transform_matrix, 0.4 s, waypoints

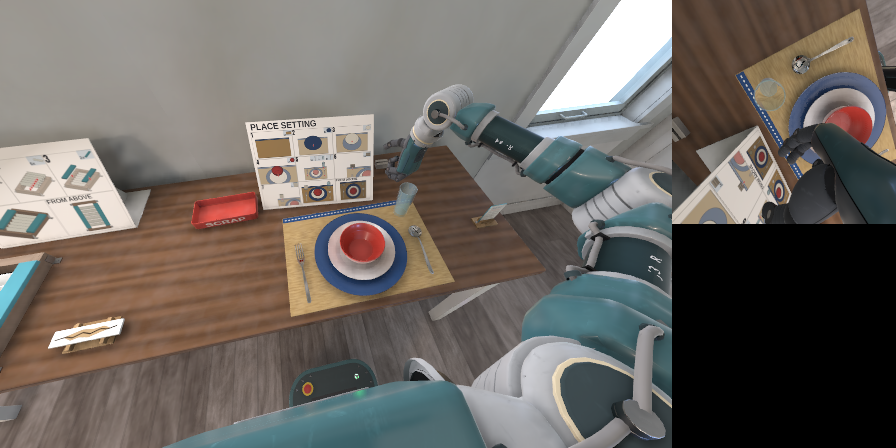R 612 -281 241, 75 39 -53, -52 -14 -84, 56, tips 15 13 124, 24 84 125, 6 83 126, -10 40 66, -21 39 59. Base. Camera 124 -20 665, 56 -12 -82, -21 -98 0
matrix: 0.403 -0.522 0.752 0.612 -0.910 -0.140 0.390 -0.281 -0.098 -0.842 -0.531 0.241; gripper: 0.056; thumb: 0.015 0.013 0.124; index: 0.024 0.084 0.125; middle: 0.006 0.083 0.126; ring: -0.010 0.040 0.066; little: -0.021 0.039 0.059
base: 0.000 0.000 0.000

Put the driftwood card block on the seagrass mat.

gripper: 0.052; index: 0.024 0.080 0.126; middle: 0.006 0.081 0.126; little: -0.022 0.039 0.060
